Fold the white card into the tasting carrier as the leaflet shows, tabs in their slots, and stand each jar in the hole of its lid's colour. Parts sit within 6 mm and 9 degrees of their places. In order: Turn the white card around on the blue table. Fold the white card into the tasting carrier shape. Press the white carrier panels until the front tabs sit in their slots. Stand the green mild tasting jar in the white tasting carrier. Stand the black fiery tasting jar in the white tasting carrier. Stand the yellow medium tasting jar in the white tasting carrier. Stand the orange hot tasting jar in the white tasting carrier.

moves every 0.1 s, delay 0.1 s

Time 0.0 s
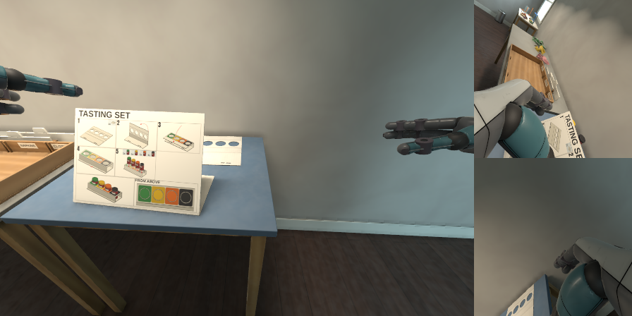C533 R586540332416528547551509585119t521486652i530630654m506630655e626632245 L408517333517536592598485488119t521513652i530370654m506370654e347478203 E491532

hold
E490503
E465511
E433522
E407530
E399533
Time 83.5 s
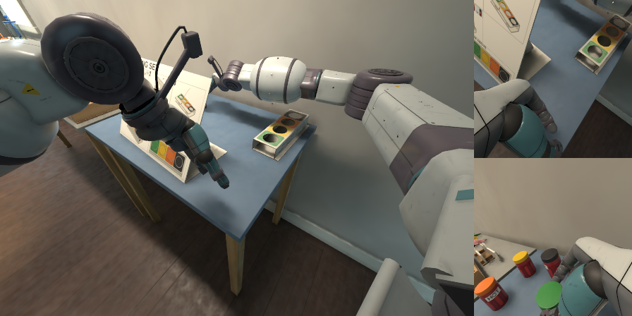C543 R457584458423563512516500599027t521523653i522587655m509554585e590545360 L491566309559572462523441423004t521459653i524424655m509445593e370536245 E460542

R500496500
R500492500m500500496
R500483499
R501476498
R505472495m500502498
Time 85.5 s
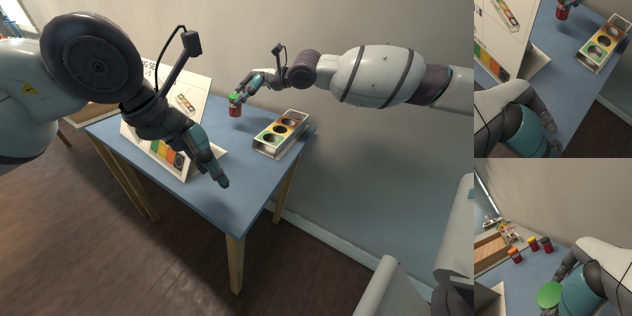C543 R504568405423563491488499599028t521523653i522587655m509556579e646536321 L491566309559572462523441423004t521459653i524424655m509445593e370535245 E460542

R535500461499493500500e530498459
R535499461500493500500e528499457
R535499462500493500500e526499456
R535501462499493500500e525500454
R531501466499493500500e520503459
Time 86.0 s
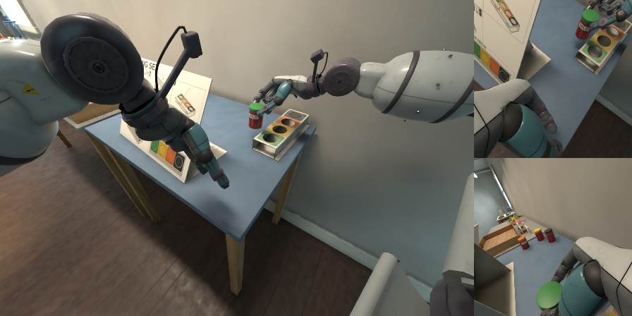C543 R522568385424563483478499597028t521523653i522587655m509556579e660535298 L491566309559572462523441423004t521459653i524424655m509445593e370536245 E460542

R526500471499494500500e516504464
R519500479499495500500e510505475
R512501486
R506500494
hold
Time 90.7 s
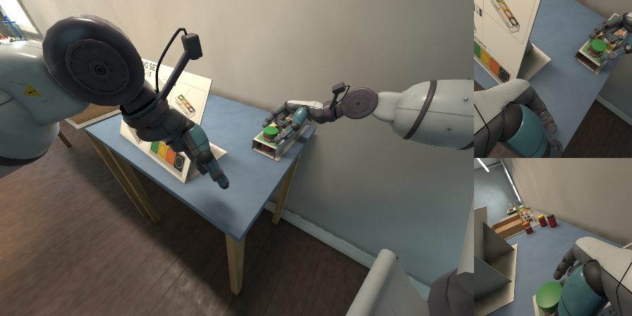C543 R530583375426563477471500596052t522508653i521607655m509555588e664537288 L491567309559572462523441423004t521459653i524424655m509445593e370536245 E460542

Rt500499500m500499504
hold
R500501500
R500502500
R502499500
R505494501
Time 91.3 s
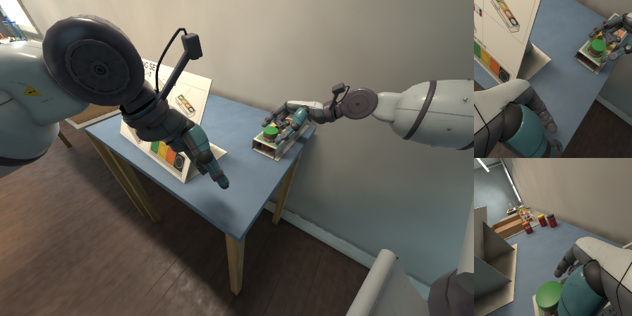C543 R530584375426563477471500596054t522507653i521609655m509554592e664537288 L491567309559572462523441423004t521459653i524424655m509445593e370536245 E460542

R510488503
R514483504m500500501
R513480508500501500500
R509480512499502500500
R500484519498504500500
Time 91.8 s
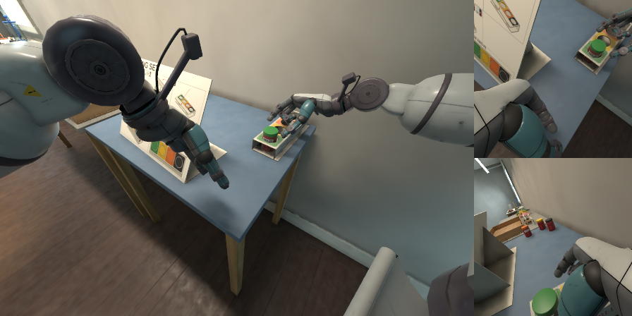C543 R536576378425563478472500596054t522507653i521609655m509554593e665537285 L491567309559572463523441423004t521459653i524424655m509445593e370536245 E460542

R490489526498506501500e493495520
R481493533498508501500e487494532
R474496538498510501500e483492538
R470497540498511501500e479492542
R469499540497511501500e478500542
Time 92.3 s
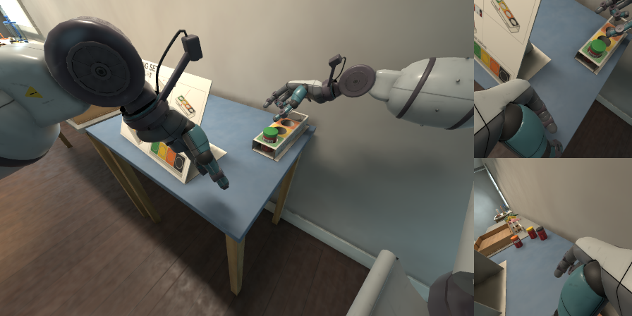C543 R528571394422561485484504599054t522507653i521609655m509554593e658534301 L491567309558572462523441423004t521459653i524424655m509445593e370536246 E460542

R469496541497512501500e476502541
R469497540498512501500
R469500539498512500500
R468497541498512501500
R468498540499513500500
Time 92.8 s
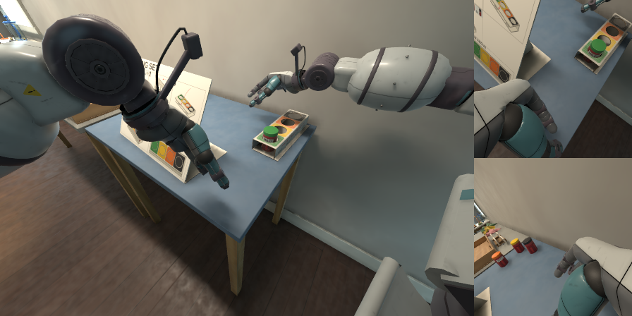C543 R512570416419559497504510599054t522507653i521609655m509554593e644536323 L491567309558572463523441423004t521459653i524424655m509445593e370536245 E460542

R468500539500514500500
R467500538501515499500
R465501537502516499500e459503537
R464501537502516498500e455503536
R464501537503516498500e451505535
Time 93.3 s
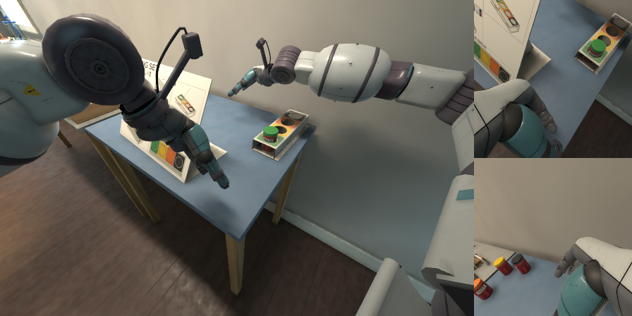C543 R494570437421560517528510595054t522507653i521609655m509554593e624538342 L491567309558572462523441423004t521459653i524424655m509445593e370536245 E460542

R464503536503517498500e447506534
R464502536503517498500e444505532
R464502536503517498500e440505530
R464502537503517498500e437505527
R463502536502517498500e433504524
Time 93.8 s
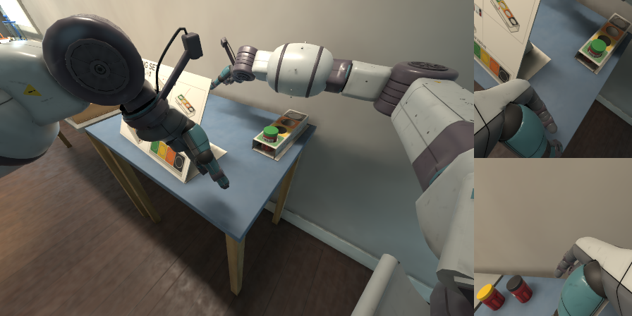C543 R477572458432561540554506584054t522507653i521609655m509554593e595541358 L491567309558572462523441423004t521459653i524424655m509445593e370536245 E460542

R463502536502517497500e430505520
R466502534503516497500e431503516
R470503530503514498500e437501511
R477501523503511499500
R485499516502508499500
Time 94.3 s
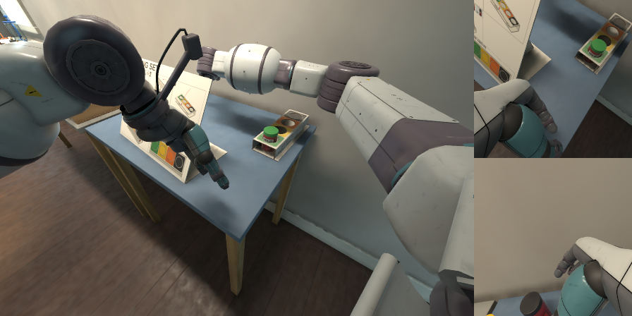C543 R460573477446562558574502567054t522507653i521609655m509554593e563542366 L491567309558572462523441423004t521459653i524424655m509445593e370536245 E460542

R492500509501505499500
hold
hold
hold
R499502501t500504500i500497500
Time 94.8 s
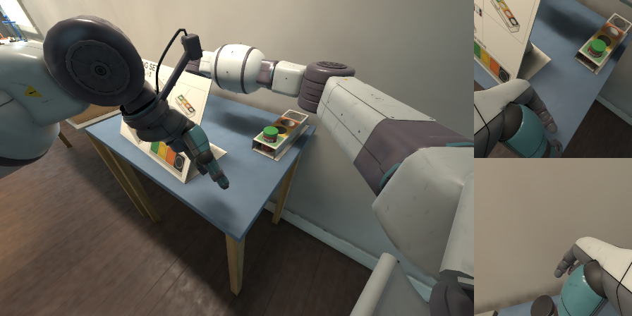C543 R457573480451562561578500563054t522507653i521609655m509554593e557543366 L491567309558572462523441423004t521459653i524424655m509445593e370536245 E460542

R497505503t500505500i500496500
R495509506t500505500i500496500
R494513508t500504500i500496500
R493516510t500504500i500496500
R491518511t500504500i500495500
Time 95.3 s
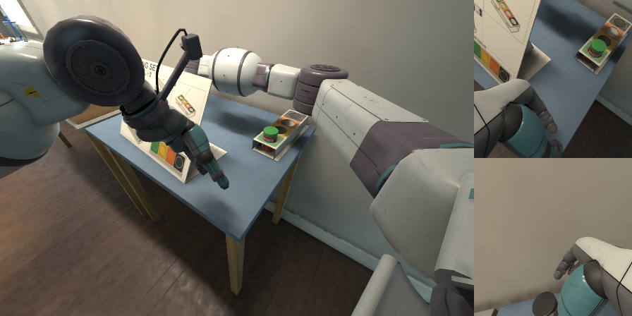C543 R455578483451562561578500563045t522513653i521603655m509554593e553545366 L491567309558572463523441423004t521459653i524424655m509445593e370536245 E460542

R491517510t500504500i500495500e484505499
R492514509t500504500i500495500e485503499
R495509506t500504500i500495500
R498506504t499504500i500495500
Rt499504500i500495500
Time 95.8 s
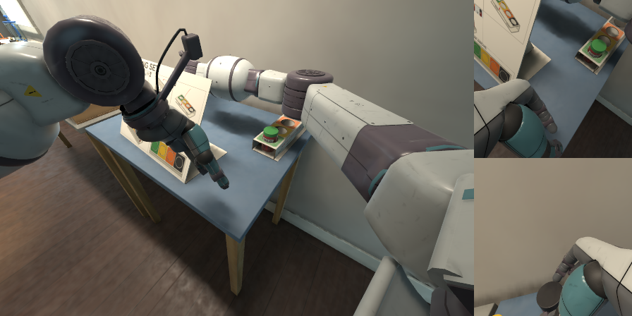C543 R451585488451562561578500563035t522519653i521595655m509554593e546548366 L491567309558572462523441423004t521459653i524424655m509445593e370536245 E460542

Rt500504500i501495500
Rt500504500i501494500
R500500500t500499500i500494500
Rt501500500i500499500
Rt501509499i501493499m500500498
Rt501518497i502485497m500499496
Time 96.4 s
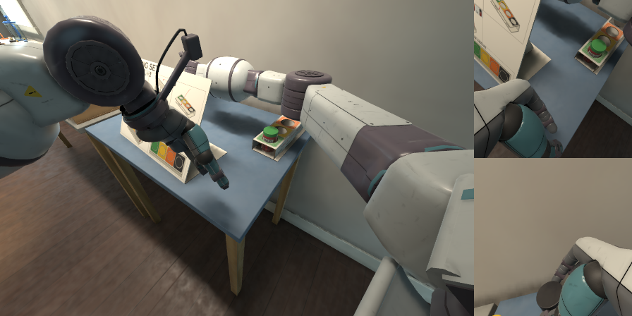C543 R451585488451562561578500563030t521522653i522589655m509554593e546548366 L491567309559572462523441423004t521459653i524424655m509445593e370536245 E460542

R499497500t502523496i503480495
R500492500i503480495m500500496
R500483500t502523496i503478495m500500496
R501476499m500500496
R505470496m500500496e508487502
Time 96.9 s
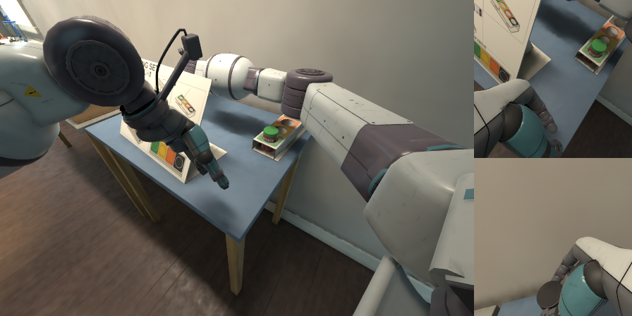C543 R451580488451562561578500563027t521524653i522589655m509553586e546546366 L491567309559572462523441423004t521459653i524424655m509445593e370536245 E460542

R511470492e517485502
R520476487m500500496e530487501
R529484482
R537493477m500501497
R541497474
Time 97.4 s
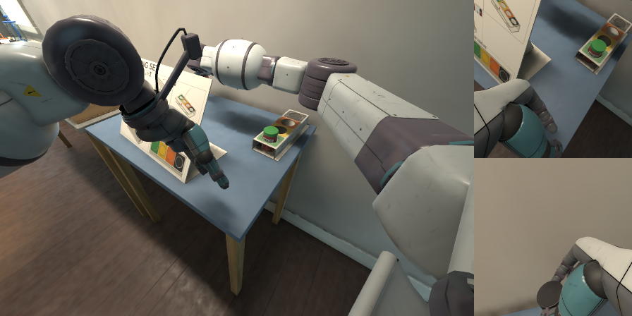C543 R463569480451561562578500562027t521524653i522589655m509554581e563541366 L491567309559572463523441423004t521459653i524424655m509445593e370536245 E460542

R543500472e555499492
R544500471500501500500m500501498e553496490
R544500471e550499488
R544501471e551498485
R544501472
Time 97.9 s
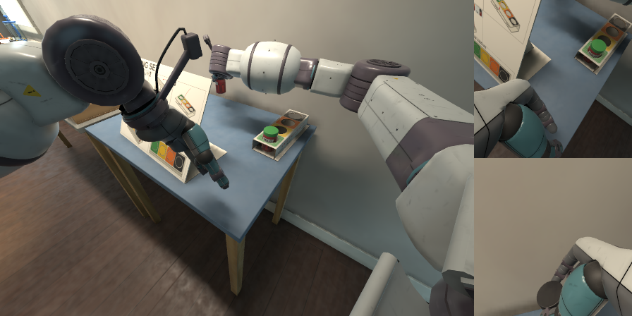C543 R486569464451561563579499561028t521524653i522589655m509555578e591540360 L491567309559572463523441423004t521459653i524424655m509445593e370536245 E460542

R544501471
R544500471499500500500
R544500471
R544500472499500500500e545494475
R544501472
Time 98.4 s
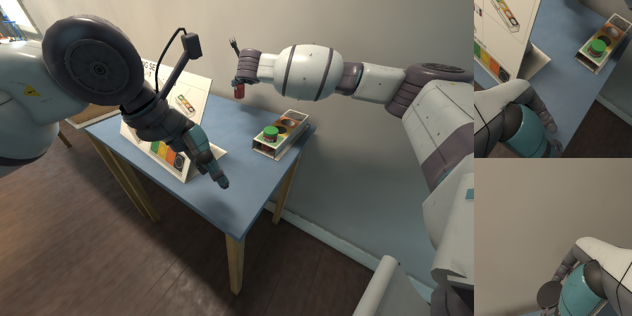C543 R509569449452561563579500561028t521524653i522589655m509555578e615539348 L491567309559572462523441423004t521459653i524424655m509445593e370536245 E460542

R544500471
R544500471
R545500471499501500500
R544501471
R544500471
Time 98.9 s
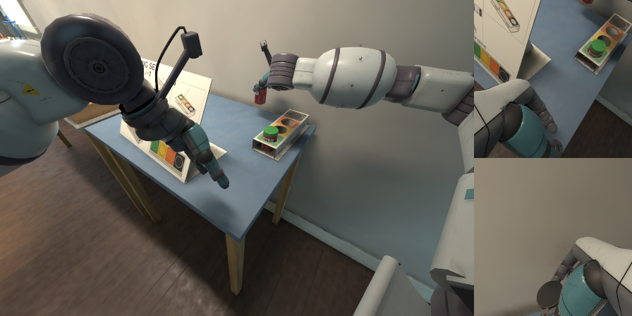C543 R532568433452561563580500560028t521524653i522589655m509555578e637537331 L491566309559572462523441423004t521459653i524424655m509445593e370536245 E460542

R544500472
R545500471
R543500472500500500500e533495455
R539499474e527498458
R533500478
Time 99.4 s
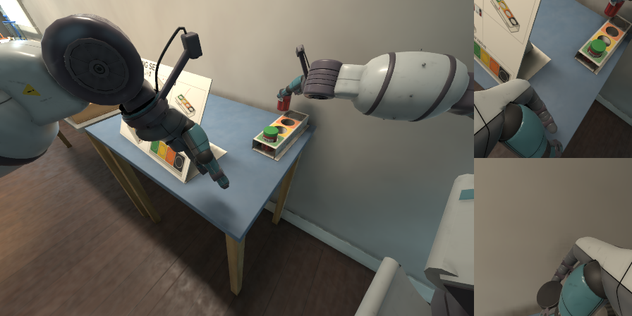C543 R554569419453561563580500560028t521524653i522589655m509555578e655535308 L491567309559572462523441423004t521459653i524424655m509445593e370536245 E460542

R524500485
R515500490
R507500495
hold
hold
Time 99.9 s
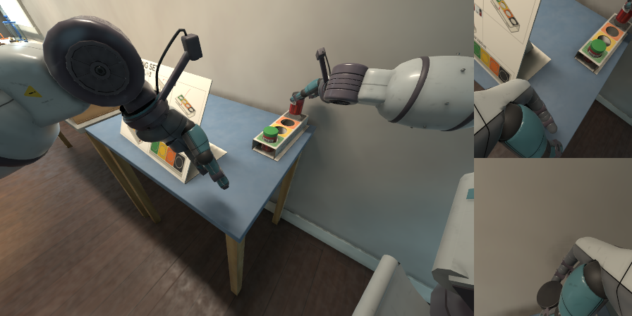C543 R562569414452561563580500560028t521524653i522589655m509555578e660533299 L491567309559572462523441423004t521459653i524424655m509445593e370536245 E460542

hold
R500501500
R501503500
R502506499
R502509499500501500500
R501513499
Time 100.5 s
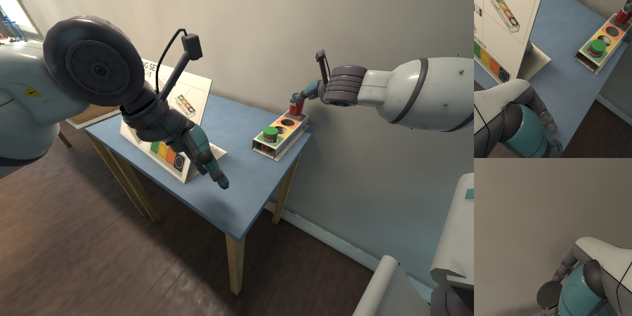C543 R562571414453562563580500560028t521524653i522589655m509555578e660533299 L491567309559572462523441423004t521459653i524424655m509445593e370536245 E460542

R500517500
R500520500
R500521500
R500518500
R500514499
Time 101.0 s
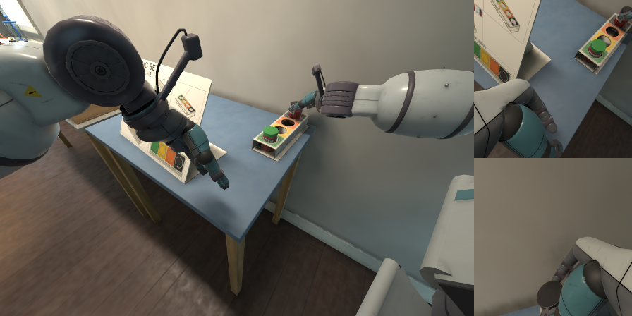C543 R562581414453562563580500560028t521524653i522589655m509555578e659533300 L491567309558572462523441423004t521459653i524424655m509445593e370536245 E460542

R500508499
R500504500
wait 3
R500500500
hold
hold
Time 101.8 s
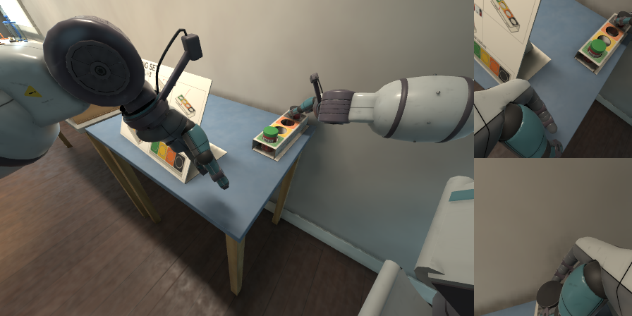C543 R562584414453561563580500560028t521524653i522589655m509555578e659533301 L491567309559572462523441423004t521459653i524424655m509445593e370536245 E460542

hold
R500500500
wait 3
Rt501516497i502485497
Rt500505499i500495499
Rt500499500i500501500
hold
Rt500499500
Ri500501500
Rt500497500i499503500
Rt500494500i499508500m500499505
Rt500492500i499510500m500498509
Rt500491500i500510500m500499511
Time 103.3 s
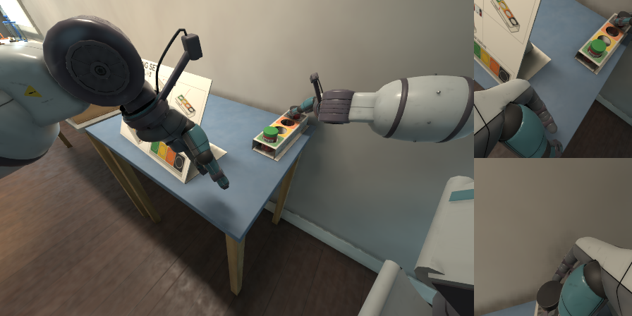C543 R562584414453561563580500560039t521516653i521598655m509554583e659533301 L491567309559572462523441423004t521459653i524424655m509445593e370536245 E460542

Rt500492500i500509500
Rt500495500m500501505
hold
Rm500500502
hold
R500501500
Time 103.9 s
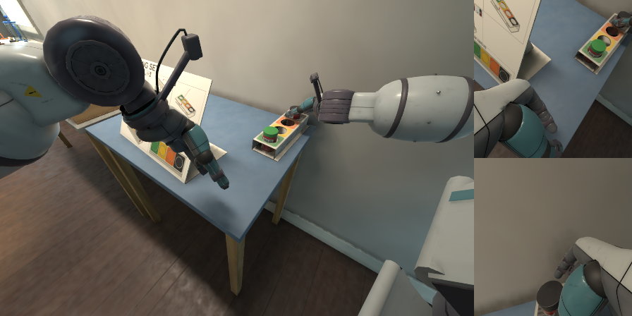C543 R562584414453561563580500560051t521509653i521607655m509554592e659533301 L491567309559572462523441423004t521459653i524424655m509445593e370536245 E460542

R501501499
R503497497
R505491494
R507485490
R507481488
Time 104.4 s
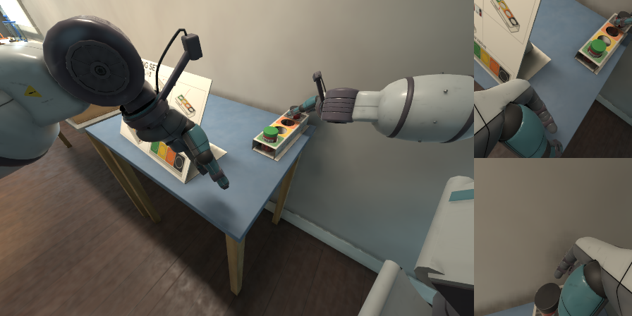C543 R564581411453561563580500560051t521508653i521607655m509554592e660532297 L491567309559572462523441423004t521459653i524424655m509445593e370536245 E460542

R503480491500499500500
R495482497500498500500
R483487507500498500500
R471492516500497500500
R461496523500496500500
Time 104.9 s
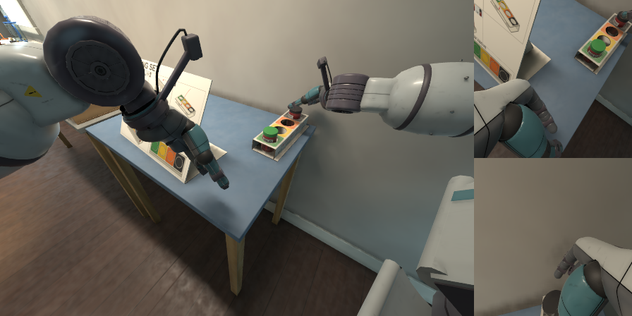C543 R558572412451561562578500562051t521508653i521607655m509554592e659532300 L491567309558572463523441423004t521459653i524424655m509445593e370536245 E460542

R457498527500496500500
R455499528500496500500
R455498528500496500500
R455497528501496500500
R456498528501496500500
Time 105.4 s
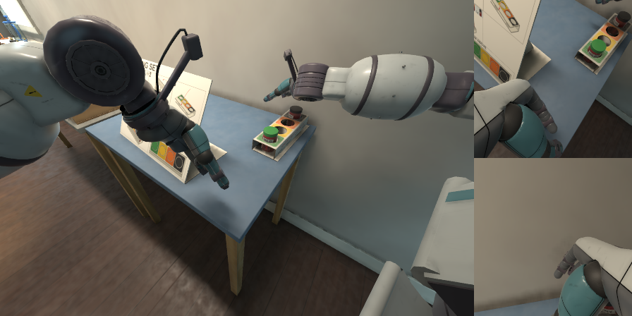C543 R535572426446562558573500568051t521508653i521607655m509554592e644536323 L491567309558572463523441423004t521459653i524424655m509445593e370536245 E460542

R455498527501496500500
R455499527501497500500
R455498528501497501500e464506533
R456498528501496501500e464502530
R456497528501496500500
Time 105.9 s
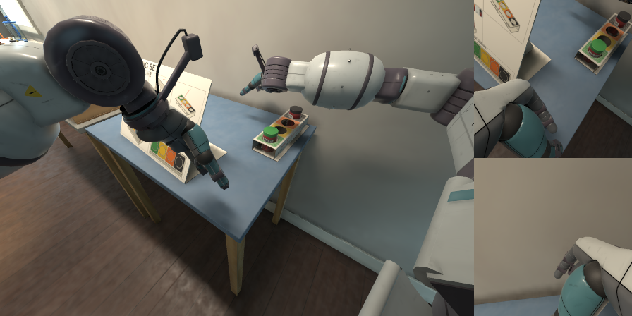C543 R511571441442561554568500573051t521508653i521607655m509554592e626539341 L491567309558572462523441423004t521459653i524424655m509445593e370536245 E460542

R456499527500496500500
R456500527500496500500
R456501528501496500500
R455501528501496501500e460502521
R456501528501497501500
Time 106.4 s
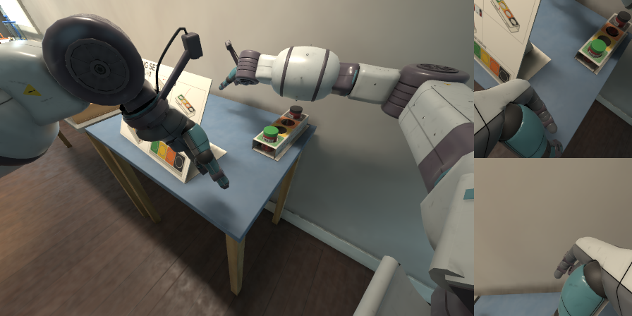C543 R487571456438561549562501578051t521508653i521607655m509554592e605541354 L491567309558572462523441423004t521459653i524424655m509445593e370536245 E460542

R456500528501497500500
R456502527501496500500
R456502528501496500500e455502514
R457502528501496500500e453500513
R456500528501497501500e451500511
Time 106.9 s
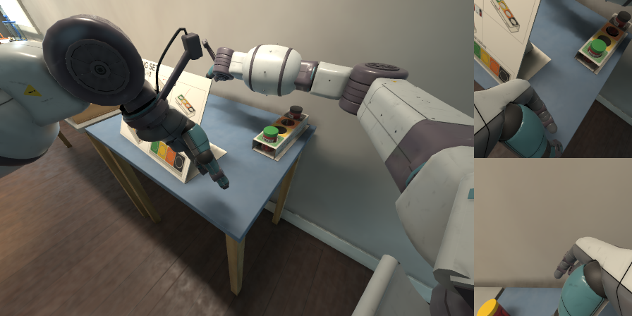C543 R463572471434561544556500583051t521508653i521607655m509554592e580542363 L491567309558572462523441423004t521459653i524424655m509445593e370536245 E460542

R456502528501497501500e449502509
R456501528501496500500e447501507
R458501527501497500500e445501505
R462500524501497500500e449500502
R468500520e455499499
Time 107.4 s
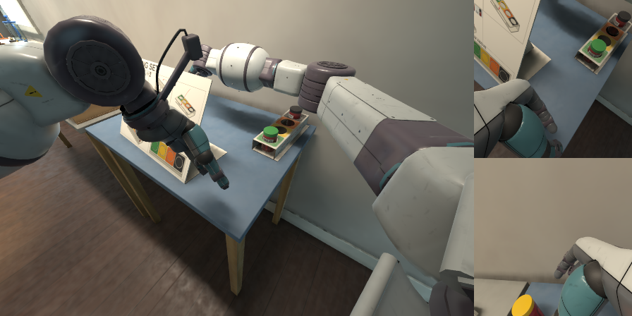C543 R440573485431561539550501587051t521508653i521607655m509554592e552543366 L491567309558572462523441423004t521459653i524424655m509445593e370536245 E460542

R478500515501499501500
R487500510
R496500506501500500500
hold
R501500500
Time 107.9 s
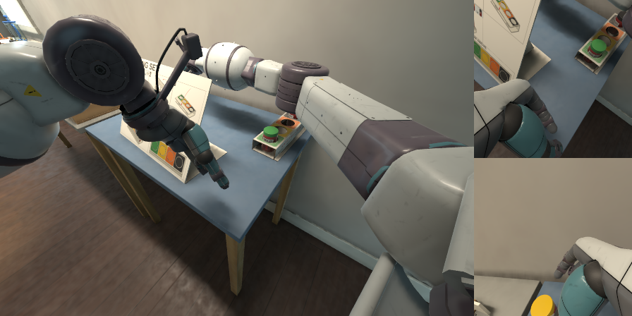C543 R433573490430561539549500587051t521508653i521607655m509554592e542543366 L491567309558572462523441423004t521459653i524424655m509445593e370536245 E460542

hold
R500501500t500502500i500499500
R499502502t500505500i500497500
R497505503
R493509504t500504500i500496500
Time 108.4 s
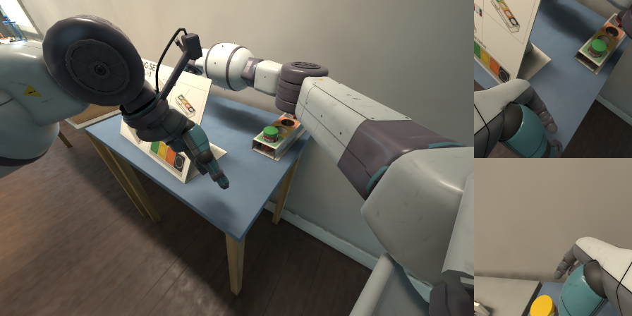C543 R433574490430560539549500587047t521512653i521605655m509554592e540543366 L491567309558572462523441423004t521459653i524424655m509445593e370536245 E460542

R491512505t500504500i500496500
R488515506i500496500
R488516507t500504500i500496500
R488516506t500504500i500495500
R491514505i500495500
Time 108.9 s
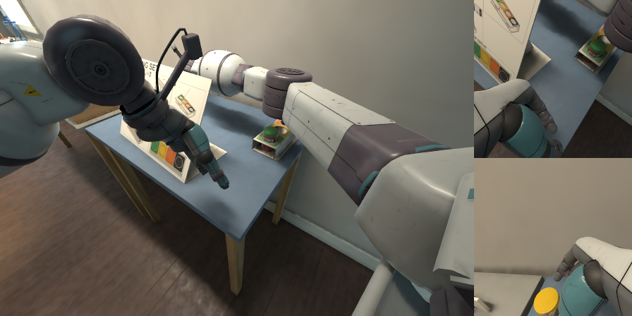C543 R427582493430560539549500587038t521518653i521598655m509554592e530547364 L491567309558572462523441423004t521459653i524424655m509445593e370536245 E460542

R493510504t500504500i501494500
R495506503t500504500i501494500
Rt500504500i501494500
Rt500504500i500494500
R500500500t500499500i500494500
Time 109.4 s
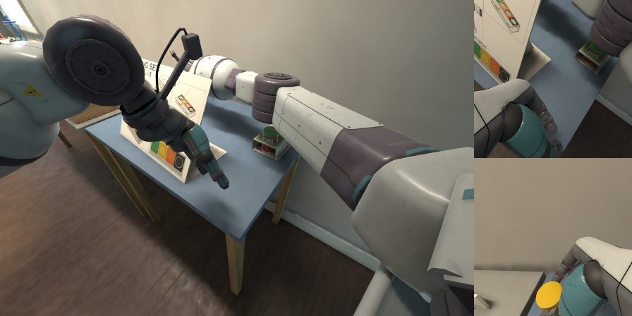C543 R425585495430560539549500587030t521522654i522590655m509554592e525548363 L491567309558572462523441423004t521459653i524424655m509445593e370536245 E460542

Rt501505499i501494499
Rt501514498i502487497m500500497
Rt502522496i503481495m500499496
Rt502522496i503480495m500500496
Rt501523495i503479495m500500496
R500499500m500500496
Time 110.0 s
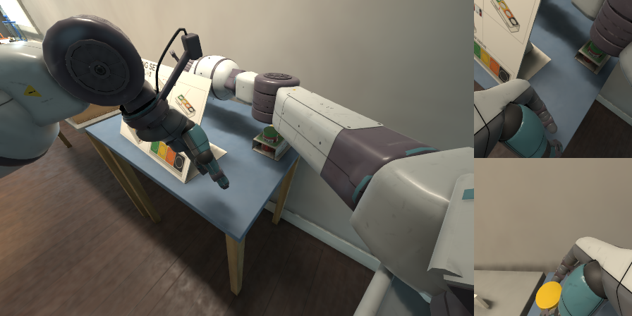C543 R425585495430560539549500587027t522523653i522588655m509554587e525548363 L491567309559572462523441423004t521459653i524424655m509445593e370536245 E460542

R500496500m500500496
R500491500m500500496
R500482500e502489501
R502475498t503522496m500500496e507486503
R506470494500499500500e518486505
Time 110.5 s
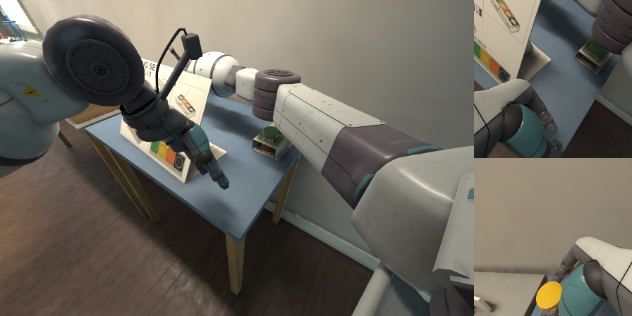C543 R425579494430560539549500587027t520523653i522588655m509554581e526545363 L491567309559572462523441423004t521459653i524424655m509445593e370536245 E460542

R512472490500498500500e530488507
R520477485500496500500m500502499e546491507
R528486478500495500500e558496507
R535493471500494500500e569499504
R538498467499492500500e571501500
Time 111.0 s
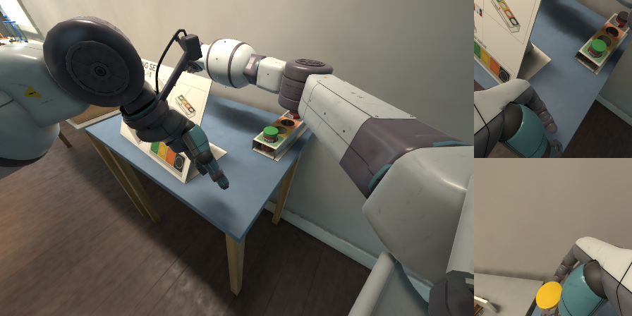C543 R436569485428560536544499590028t521523653i522588655m509556579e551541366 L491567309559572463523441423004t521459653i524424655m509445593e370536245 E460542

R540500465499492500500e568501497
R540500465499492501500e567500492
R540501465499492500500e563499489
R540501466499491500500e560500486
R540500465499491500500e557498484
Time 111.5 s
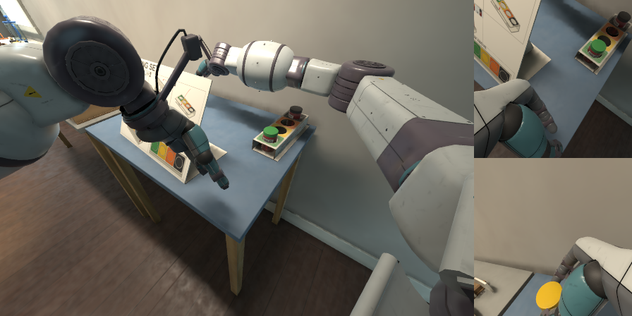C543 R456569466424560526532499595028t521523653i522588655m509556579e584542362 L491567309559572463523441423004t521459653i524424655m509445593e370536245 E460542

R540500465499492500500e556496481
R540500465499492500500e553497479
R540500466499492500500e551496477
R540500466499492500500e549496475
R540500465499492500500e547497473
